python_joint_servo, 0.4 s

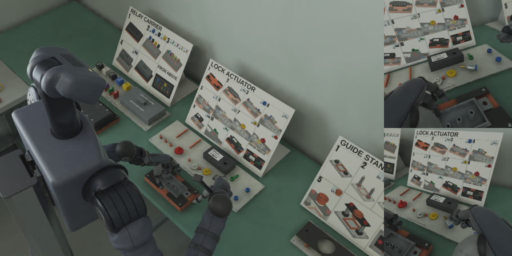R joints -1 33 -16 121 -125 63 -158, 413 -107 133, -18 56 -81, 95 31 0, 96, tips 15 -12 123, 21 106 124, 4 106 125, -13 107 122, -28 104 102. L joints -19 13 -28 125 -6 -58 51, 366 53 55, 9 -44 -89, -99 -17 -1, 46, tips 15 -4 125, 15 -88 125, 6 -43 74, -10 -41 64, -22 -39 58. Torso joints 846. Camera -113 -804 1388, 38 56 -73, 82 -57 -1
right.servo_j([-0.015, 0.569, -0.272, 2.114, -2.187, 1.092, -2.755])
right.gripper.move(0.096)
right.move_thumb(0.015, -0.012, 0.123)
right.move_index(0.021, 0.106, 0.124)
right.move_middle(0.004, 0.106, 0.125)
right.move_ring(-0.013, 0.107, 0.122)
right.move_little(-0.028, 0.104, 0.102)
left.servo_j([-0.337, 0.227, -0.483, 2.186, -0.112, -1.010, 0.889])
left.gripper.move(0.046)
left.move_thumb(0.015, -0.004, 0.125)
left.move_index(0.015, -0.088, 0.125)
left.move_middle(0.006, -0.043, 0.074)
left.move_ring(-0.010, -0.041, 0.064)
left.move_little(-0.022, -0.039, 0.058)
torso.move(0.846)

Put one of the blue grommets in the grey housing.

right.move_middle(0.004, 0.103, 0.125)
left.servo_j([-0.330, 0.223, -0.484, 2.221, -0.108, -1.051, 0.882])
left.gripper.move(0.045)
left.move_index(0.015, -0.087, 0.125)
left.move_ring(-0.010, -0.040, 0.066)
left.move_little(-0.021, -0.039, 0.060)
